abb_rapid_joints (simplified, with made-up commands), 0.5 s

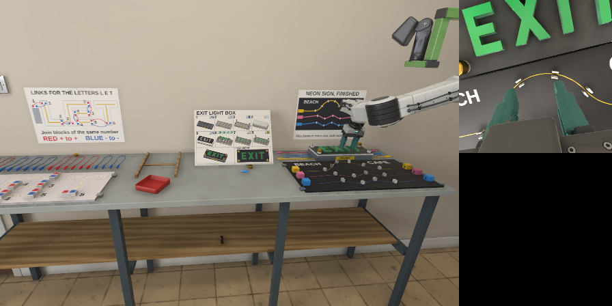R joints -93 72 101 108 -64 -70 -16, 713 222 107, 27 0 -96, -6 -100 -2, 50. Torso joints 549. Base. Camera -458 991 537, 93 -11 -36, -11 -99 2
MoveAbsJ [-92.6,72.2,101.4,108.3,-64.3,-70.2,-15.6], v10, fine, tool0;
g_MoveTo 49.7;
Set_torso [548.9];
Set_base [0.0,0.0,0.0];

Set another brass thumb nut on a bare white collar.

MoveAbsJ [-92.5,72.2,101.4,108.2,-64.4,-70.2,-15.6], v50, fine, tool0;
Set_base [0.0,22.7,0.0];
